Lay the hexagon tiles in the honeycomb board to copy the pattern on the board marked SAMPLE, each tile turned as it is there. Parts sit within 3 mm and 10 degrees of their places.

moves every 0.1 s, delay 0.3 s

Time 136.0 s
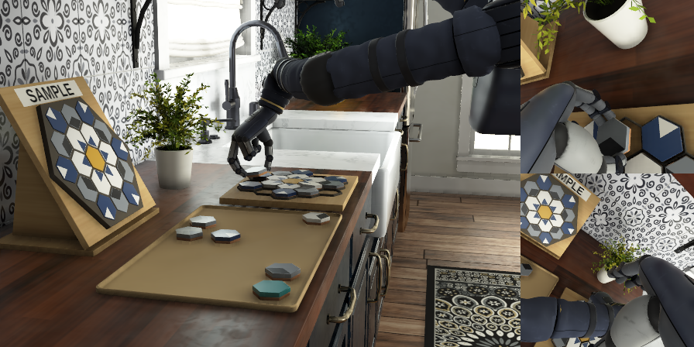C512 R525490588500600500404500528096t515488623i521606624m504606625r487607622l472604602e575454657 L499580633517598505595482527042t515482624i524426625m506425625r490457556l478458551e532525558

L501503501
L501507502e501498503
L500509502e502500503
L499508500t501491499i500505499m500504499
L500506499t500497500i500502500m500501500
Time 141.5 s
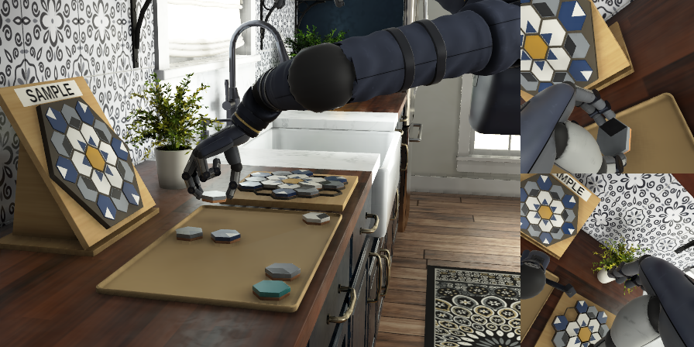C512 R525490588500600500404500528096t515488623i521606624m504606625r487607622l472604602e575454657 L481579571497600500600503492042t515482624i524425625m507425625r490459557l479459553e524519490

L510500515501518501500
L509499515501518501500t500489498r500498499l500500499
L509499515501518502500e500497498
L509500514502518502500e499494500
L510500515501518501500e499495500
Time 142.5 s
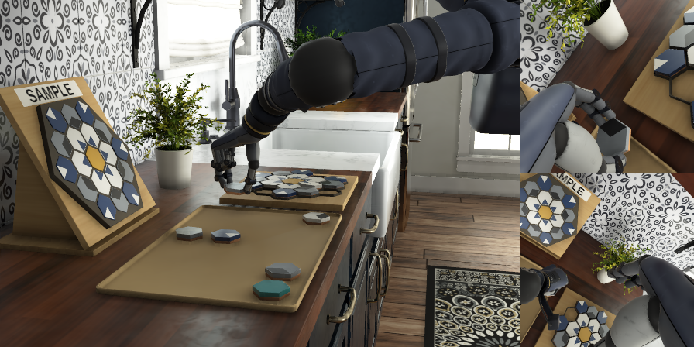C512 R525490588500600500404500528096t515488623i521606624m504606625r487607622l472604602e575454657 L491579587493600506571509431042t515482624i524425625m506425625r490457556l478458551e524517489

L510500515501518500500
L510500515502518500500e496492509
L509500515502519500500e495489512
L508500515502518501500
L509499515502518501500
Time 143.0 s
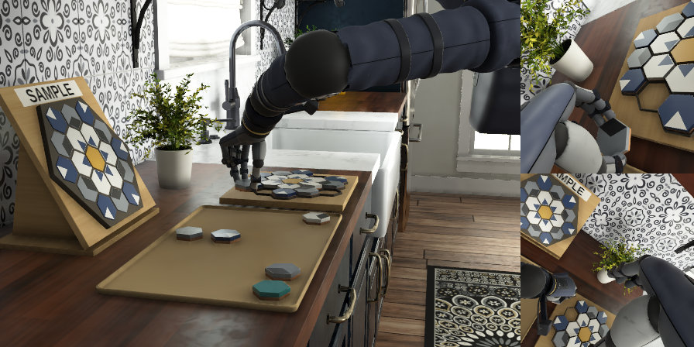C512 R525490588500600500404500528096t515488623i521606624m504606625r487607622l472604602e575454657 L497579596496599510541511409042t515482624i524425625m506425625r490457556l478458551e522514492

L509500514501518500500
L509499515501519500500
L509501515502519500500
L509501515502518500500
L509502514502517500500
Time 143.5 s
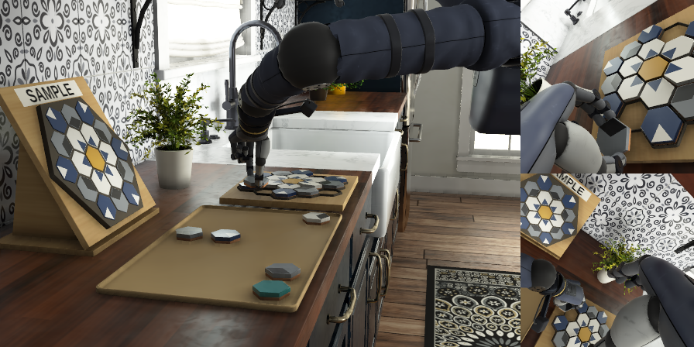C512 R525490588500600500404500528096t515488623i521606624m504606625r487607622l472604602e575454657 L501579603499599514511514402042t515482624i524425625m506425625r490457556l478458551e520512498

L508502513502516500500
L506502509501512500500
L503501506501507500500
L501501502501503500500
hold
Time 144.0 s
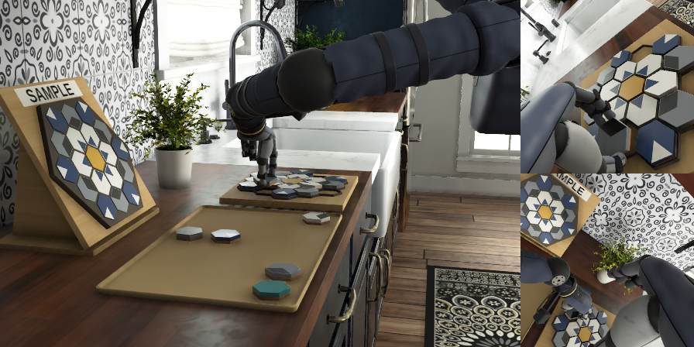C512 R525490588500600500404500528096t515488623i521606624m504606625r487607622l472604602e575454657 L505580611504599517480517403042t515482624i524425625m506425625r490457556l478458551e520521506

L500500500
hold
hold
L500504500e499498502
L500508500499500500500
L500509500
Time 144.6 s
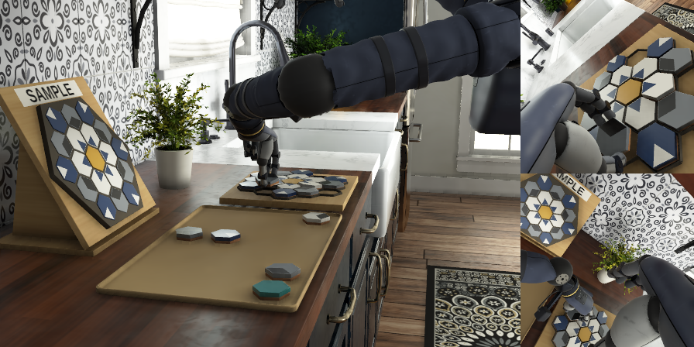C512 R525490588500600500404500528096t515488623i521606624m504606625r487607622l472604602e575454657 L506580612505598517476518405042t515482624i524425625m506425625r490457556l478458551e521523508

L500509500t500492499i499504500m500504499
L500506500t500497500i500501500m500501500
Lt500501500i500499500m500499500
Lt500502500i500498500m500498500
Lt500503500i500497500m500497500
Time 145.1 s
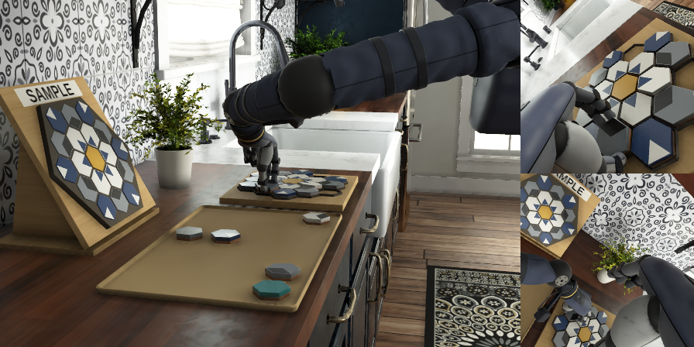C512 R525490588500600500404500528096t515488623i521606624m504606625r487607622l472604602e575454657 L506584612505599516476517404042t515482624i524425625m506425625r490457556l478458551e521525509

Lt500504500i500496500m500496500
L500498500m500496500r500501502l500501501
L500494500t500506500i500494500m500494500r500502506l501502505
L501491500500501500500i500495500m500495500r500502504l501501504
L506488502499503501500i500496500r500502506l501502504
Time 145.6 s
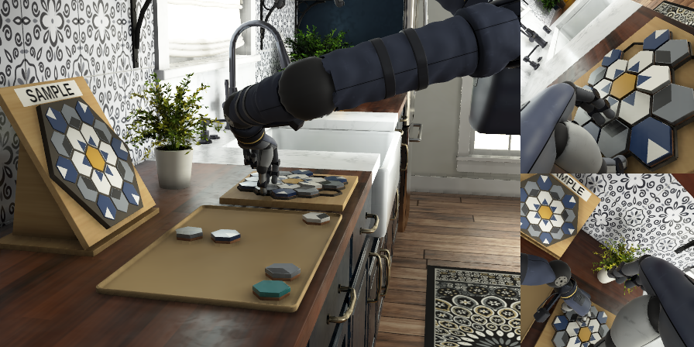C512 R525490588500600500404500528096t515488623i521606624m504606625r487607622l472604602e575454657 L506584612505599516476517404049t515485624i524422625m506421625r490457556l478458551e521525509

L512487505497505501500r500501505l500501504
L524490509495510502500l500501504
L535495512493515502500r500500502l501500502
L539498514492518503500r500500501l501500501e498490526
L538502514492517504500e499490529
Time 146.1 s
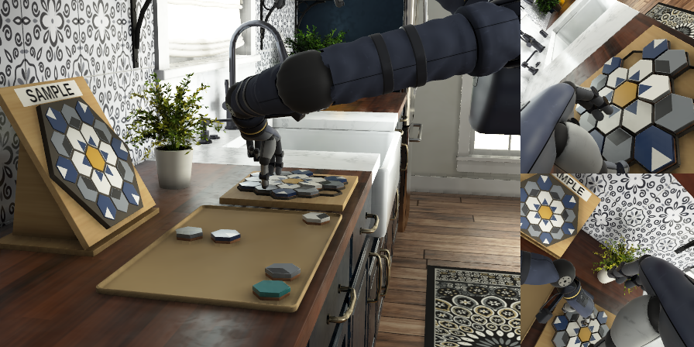C512 R525490588500600500404500528096t515488623i521606624m504606625r487607622l472604602e575454657 L508579613504599515472515405061t514491624i524415625m506415625r490460564l478461557e520521510

L529503510494513503500e500493523
L518504506497508502500
L507506502
L503509500500501500500
L500509500
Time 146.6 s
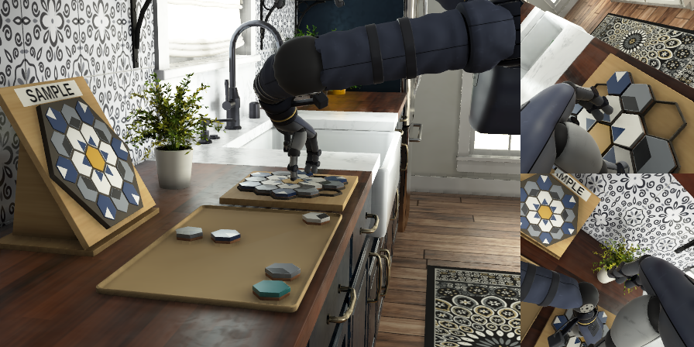C512 R525490588500600500404500528096t515488623i521606624m504606625r487607622l472604602e575454657 L527579619500600500445500416062t514491624i524415625m506415625r490460566l479461559e519517524

L500506501
L501503501
L502501502
L503500502
L502500502
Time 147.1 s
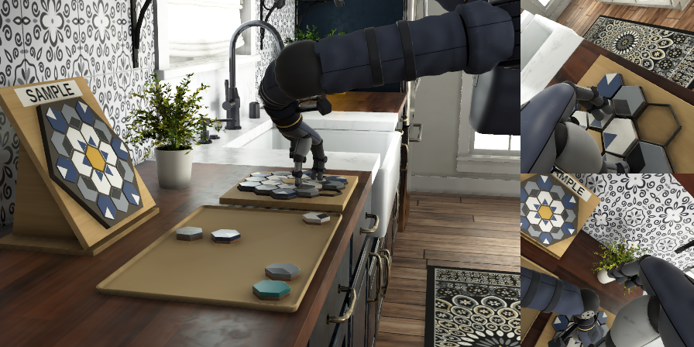C512 R525490588500600500404500528096t515488623i521606624m504606625r487607622l472604602e575454657 L528583620500600500444500417062t514491624i524415625m506415625r490460566l479461559e520519525

L502500502
L502500502
L502500502
Lm500499501
hold
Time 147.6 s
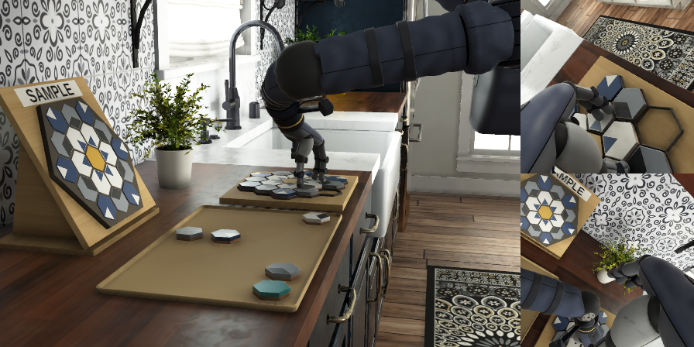C512 R525490588500600500404500528096t515488623i521606624m504606625r487607622l472604602e575454657 L529583621500600500444500417062t514491624i524415625m506415625r490460566l479461559e520519526

hold
L500495500t501497500i500501500m500501500
L500490499t501492500i500504500m500503499r500500499l500499499
L497487495500499500500t501488500i499506500m500506499r500500497l500500497
L494487488500498500500t501488499i499507500m500507499l501500497
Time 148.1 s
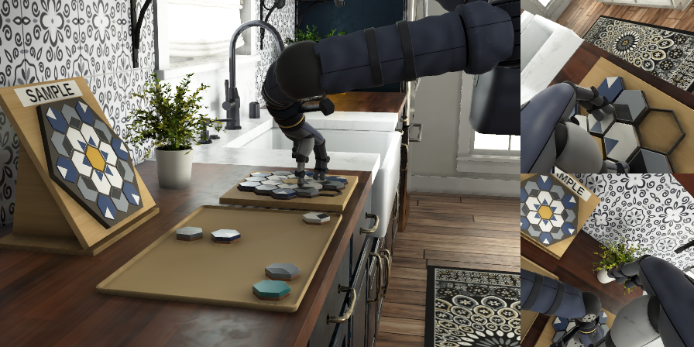C512 R525490588500600500404500528096t515488623i521606624m504606625r487607622l472604602e575454657 L530582621500600500444500417061t515491624i524415625m506415626r490460566l479461559e520519526

L487489476500496500500t500504500i500499500m500500501r500500502l500500502e497490474
L482492465500495500500t499508500r500500502l500500502e497489466
L478496457500494500500r500500502
L477499455500494500500m500499500l500500501
L476500454500493499500
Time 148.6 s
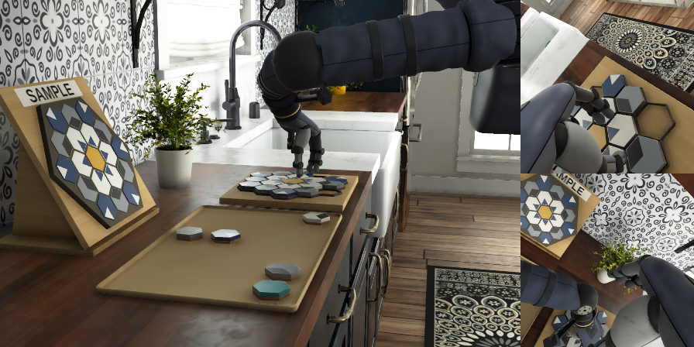C512 R525490588500600500404500528096t515488623i521606624m504606625r487607622l472604602e575454657 L526577614500600500447500415048t516483624i523420625m506420625r490460565l479461558e519515520

L476500454499493499500e508498458
L476500455499493500500e509496462
L477500455500494500500e511496463
L477500454500494500500
L476500454499493500500
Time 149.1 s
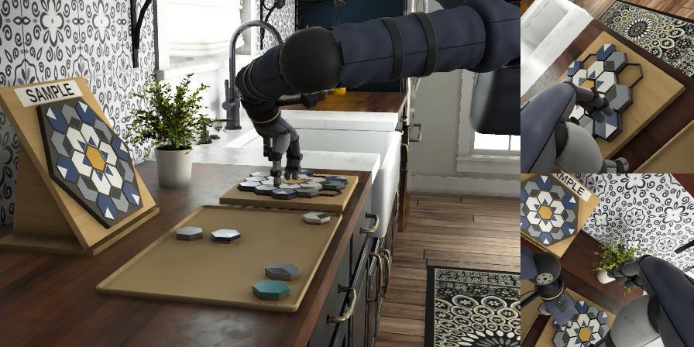C512 R525490588500600500404500528096t515488623i521606624m504606625r487607622l472604602e575454657 L512576587500600500459500409055t515488624i524418625m506418626r490460566l478461560e522513492

L476500454499493500500
L476500455500493500500e514498473
L476502455500493500500e515497474
L476504455500493500500e514499478
L477506457499494500500e512502483
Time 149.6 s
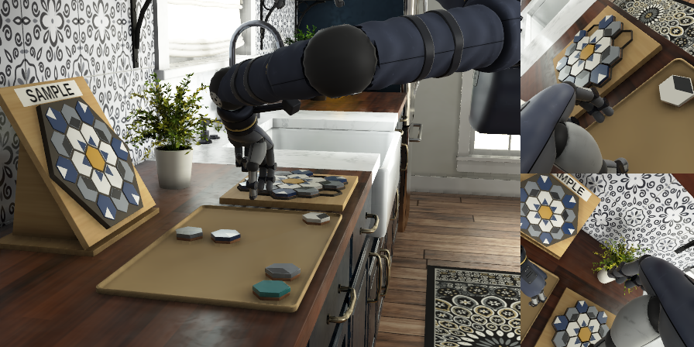C512 R525490588500600500404500528096t515488623i521606624m504606625r487607622l472604602e575454657 L499576562500600500471500404055t515488624i524418625m506418626r490460566l478461560e530513474

L480507461499495500500e510500486
L486506472500496500500
L491504483500497500500
L496503493
hold
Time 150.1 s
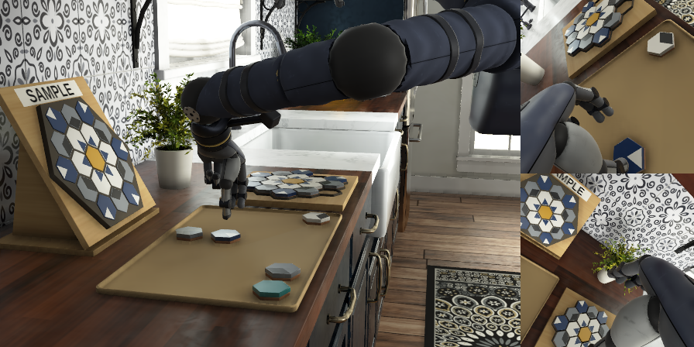C512 R525490588500600500404500528096t515488623i521606624m504606625r487607622l472604602e575454657 L488579541500600500482500402055t515488624i524418625m506418626r490460566l478461560e536513465

hold
L499510501500499500500
L499519501
L499521500500499500500
L499516500t500495500i500504500m500505499
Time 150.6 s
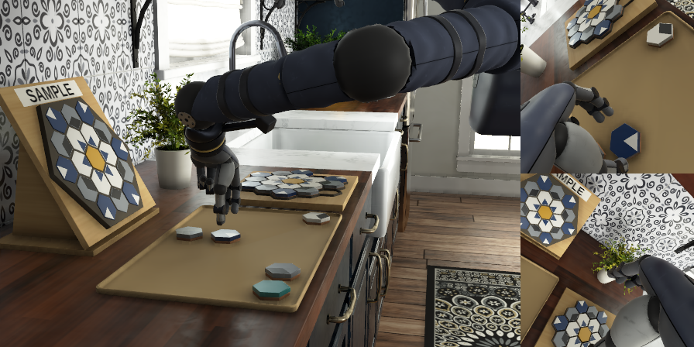C512 R525490588500600500404500528096t515488623i521606624m504606625r487607622l472604602e575454657 L487580539500600500483500401055t515488624i524418625m506418626r490460566l478461560e536513465

L500510500t500494500i500505500
L501504500i500505500m500505500
Lt500496500i500505500m500504500
Lt500497500i500505500m500504500
Lt500501500i500501500m500499500
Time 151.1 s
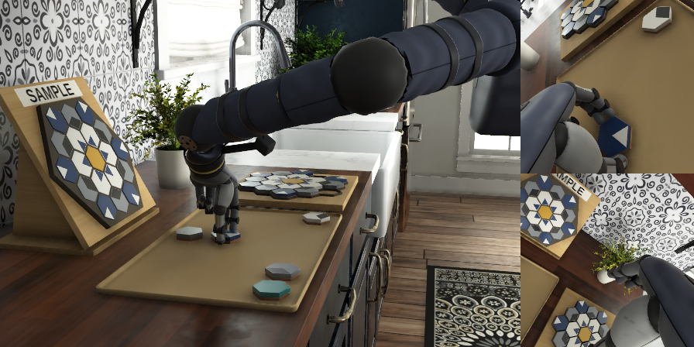C512 R525490588500600500404500528096t515488623i521606624m504606625r487607622l472604602e575454657 L487589539500600500484500401046t515483624i524422625m506423625r490460566l478461560e536517466

L500499500t500496500i500501500m500501500
L500493500t501491499i500503499m500503499r500500498l501499498
L500486501t501488498i499505499m500506499r500500497
L504481505r500500497l501500497
L510480512t501489498i499506499m500507498r500500497l500500497
L518484524501501500500r500500497e498491501
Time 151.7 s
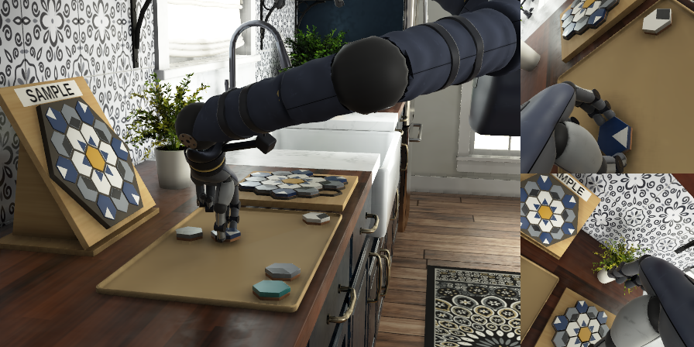C512 R525490588500600500404500528096t515488623i521606624m504606625r487607622l472604602e575454657 L487587539500600500484500401042t515482624i524425625m506424625r490460565l479461558e536517466

L525489534503502500500r500500497l500500498
L530494541503502499500t500489498m500506499r500500497l500499498
L532498544503501499500
L533500545503501499500r500499498l500499498e490500514
L534500544504502499500
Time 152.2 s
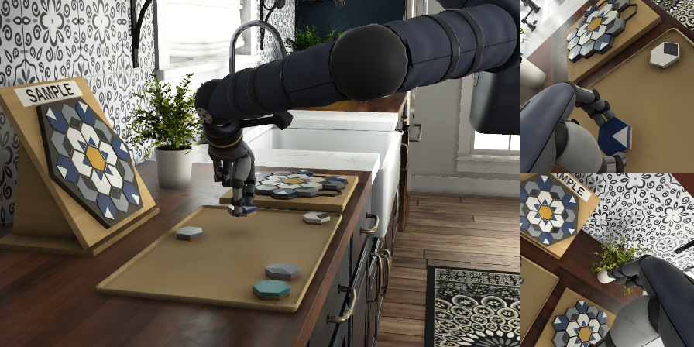C512 R525490588500600500404500528096t515488623i521606624m504606625r487607622l472604602e575454657 L495579551500600503482502402042t515481624i523425625m506425625r490460560l479460555e535513466

L534499544504502499500
L534500544503502499500r500499498l500499498
L533500545503502500500e486501527
L533500545504502500500e486500530
L533501545504501499500r499498499e486500533
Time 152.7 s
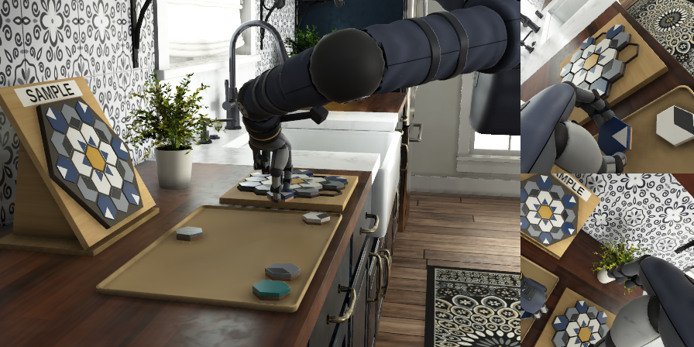C512 R525490588500600500404500528096t515488623i521606624m504606625r487607622l472604602e575454657 L515579578502600508479509403042t515481624i523425625m506425625r490459557l478459552e528515477

L534502544503501499500
L532501541503502499500
L528501537503502499500
L520502527503501500500
L513502517
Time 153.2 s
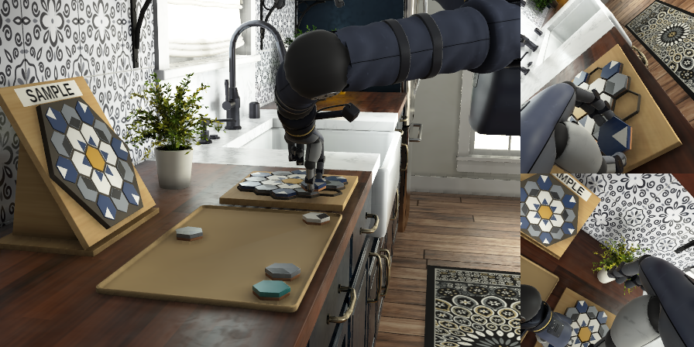C512 R525490588500600500404500528096t515488623i521606624m504606625r487607622l472604602e575454657 L533579602504599514476514404042t515481624i523425625m506425625r490457555l478458551e521516496

L506501507
hold
hold
L500500500
hold
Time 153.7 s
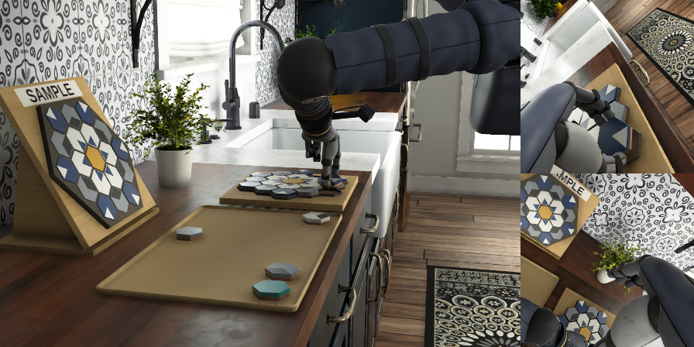C512 R525490588500600500404500528096t515488623i521606624m504606625r487607622l472604602e575454657 L539580610504599516476517405042t515481624i523425625m506425625r490457555l478458551e520517503

L500504500
L499507500
L499509500
L500508500t500492499i500504500m500504499
L500505500t500497500i500501500m500502500
L500502500t500501500i500499500m500499500
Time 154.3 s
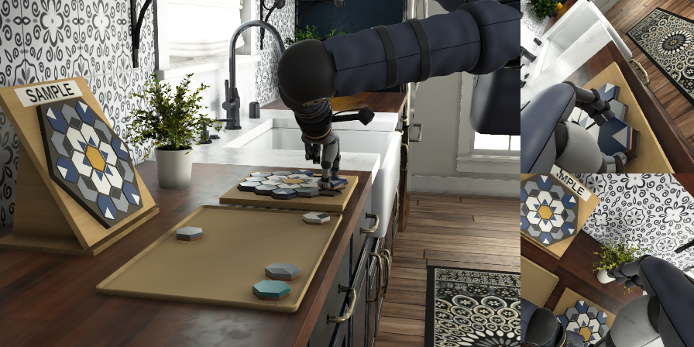C512 R525490588500600500404500528096t515488623i521606624m504606625r487607622l472604602e575454657 L539582610504599516475517405042t515481624i523425625m506425625r490457555l478458551e520519503

Lt500502500i500498500m500498500
Lt500503500i500497500m500496500
Lt500504500i500496500m500496500
L500498500t500504500i500496500m500496500r500502504l500502504
L500494500m500497500l500501503
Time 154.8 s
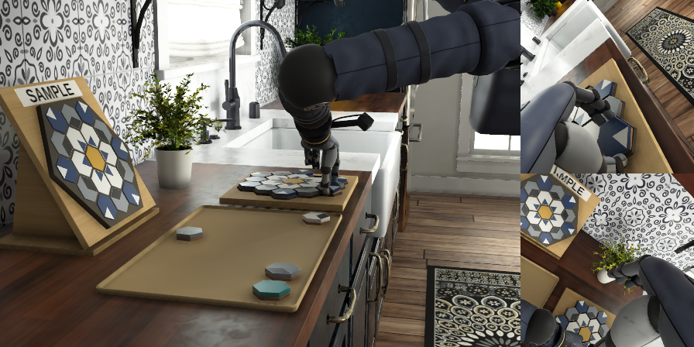C512 R525490588500600500404500528096t515488623i521606624m504606625r487607622l472604602e575454657 L538584610504599516475517405045t515483624i523424625m506424625r490457555l478458551e520520504

L500490499r500502507l501502505e499492498
L499486494i500499500r500500504l501501503e499488493
L497485486500499500500r500500502
L494488473499499500500r500500502l500500502
L490491461498498500500
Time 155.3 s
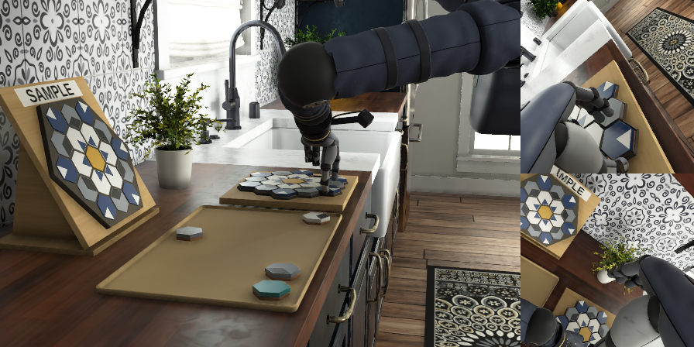C512 R525490588500600500404500528096t515488623i521606624m504606625r487607622l472604602e575454657 L538582610504599517475517405054t515488624i523419625m506418625r490459560l478460554e520518503

L488495453498498500500r500500502
L488498449498498500500r500500502l501500502e517492454
L488500449497499500500
L488500449497499501500
L488500449497498500500
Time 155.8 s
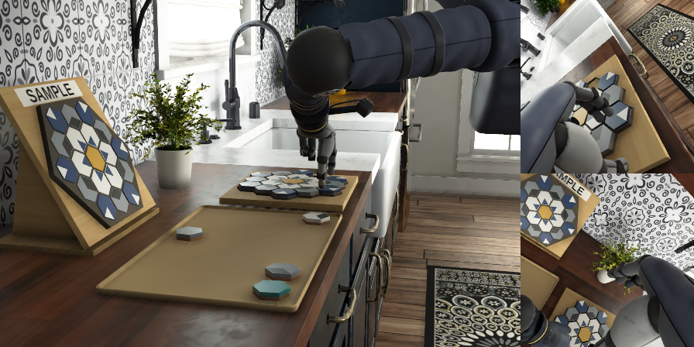C512 R525490588500600500404500528096t515488623i521606624m504606625r487607622l472604602e575454657 L534576594503599515478515404055t515488624i523418625m506418625r490459564l478461558e524514487

L487500449497498500500
L487500449498498500500
L487500449498498500500e531492466
L487500449497498500500
L487500449497498500500
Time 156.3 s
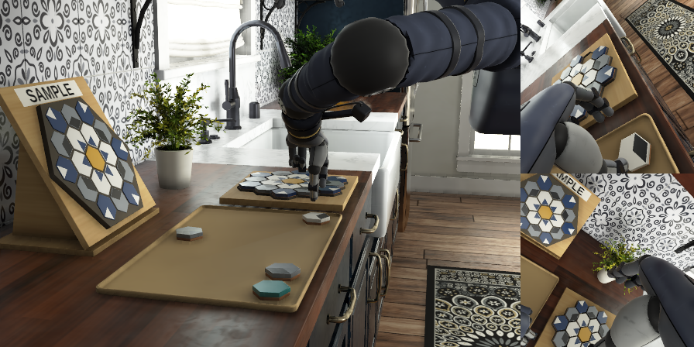C512 R525490588500600500404500528096t515488623i521606624m504606625r487607622l472604602e575454657 L528576566502599511481511402055t515488624i523418625m506418625r490459566l479461559e537511463

L488500449497498500500
L488500449497498500500
L487500449497499500500
L487501449497499500500
L487502449497498500500
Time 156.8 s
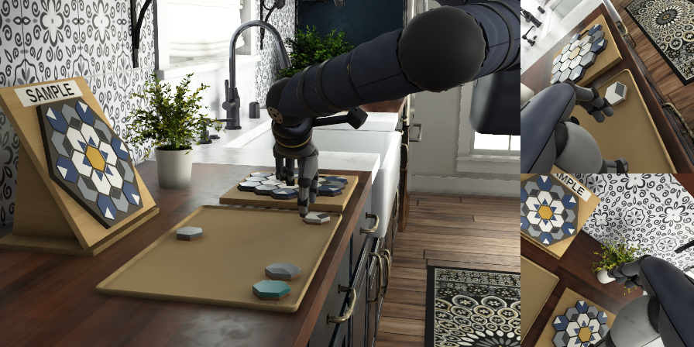C512 R525490588500600500404500528096t515488623i521606624m504606625r487607622l472604602e575454657 L521576538501600507485507401055t515488624i523418625m506418625r490459566l479461559e555508447

L487504449497498500500
L488506452498498500500
L490507457498498500500
L492506469
L495505481498499501500
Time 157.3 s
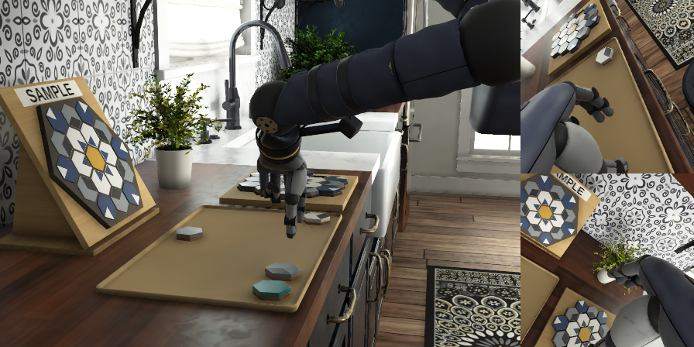C512 R525490588500600500404500528096t515488623i521606624m504606625r487607622l472604602e575454657 L514577510500600502488502401055t515488624i523418625m506418625r490459566l479461559e568506440

L498503491
L500501498499500500500
L500500500
hold
L500501500
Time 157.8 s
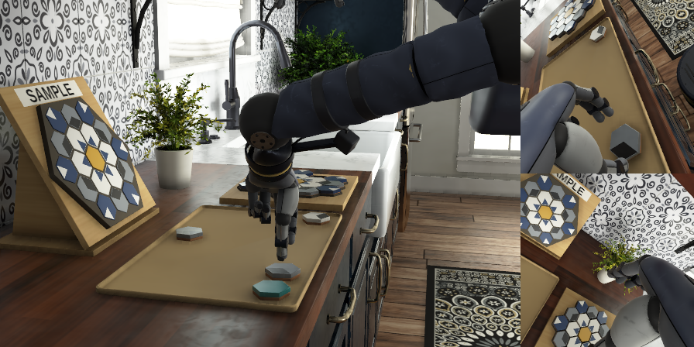C512 R525490588500600500404500528096t515488623i521606624m504606625r487607622l472604602e575454657 L511580495500600500490500400055t515488624i523418625m506418625r490459566l479461559e571505439

L500510501500501500500
L500518501
L500520501
L499516500t500496500i500504500m500504500
L500509500t500495500i500505500m500505500
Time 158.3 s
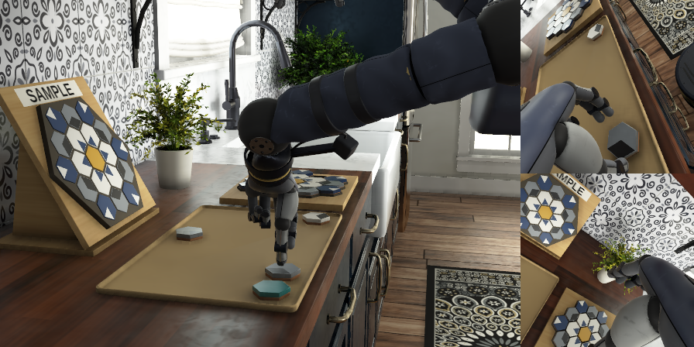C512 R525490588500600500404500528096t515488623i521606624m504606625r487607622l472604602e575454657 L511583495500600500489500401055t515488624i523418625m506418625r490459566l479461559e570506439

L501504500t500495500i500505500m500505500
Lt500496500i500505500m500505500
Lt500496500i500505500m500505500
Lt500501500i501500500m500501500
L500499500t500496499i500501499m500501499
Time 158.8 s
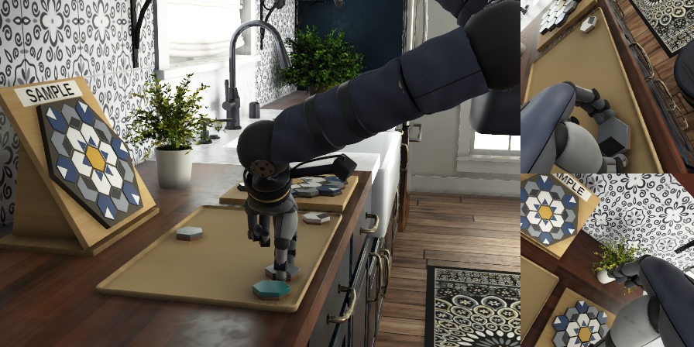C512 R525490588500600500404500528096t515488623i521606624m504606625r487607622l472604602e575454657 L510589495500600500489500401045t515483624i523423625m506423625r490459566l479461559e568507440

L500493500t501491499i499503500m500503499r500500497l500500498
L500486501t501488498i499505499m500505498
L501481507r500500497l501500497
L503480516500501500500t500489499i500507499m500506499r500500497
L505484530499501500500l501499498
L507489543498501500500r500500497l500500498
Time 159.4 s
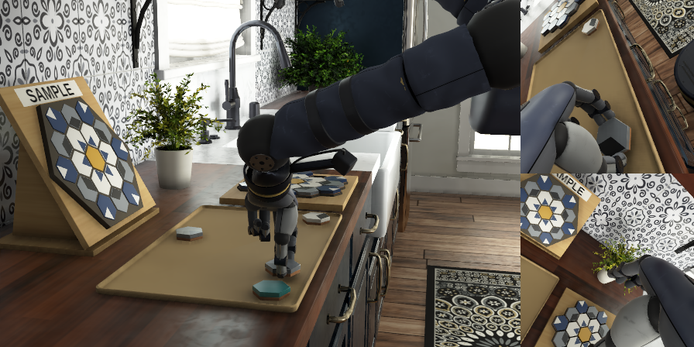C512 R525490588500600500404500528096t515488623i521606624m504606625r487607622l472604602e575454657 L510586495500600500489500401042t515482624i523425625m507425625r490459564l479461558e569506440

L509494551498501500500t501488498i499505499l500500498e479501509
L510498555499502500500r500499497l500500498e473500513
L510499557499502500500
L510500557498501500500r500499498l500499498
L510500557498501501500
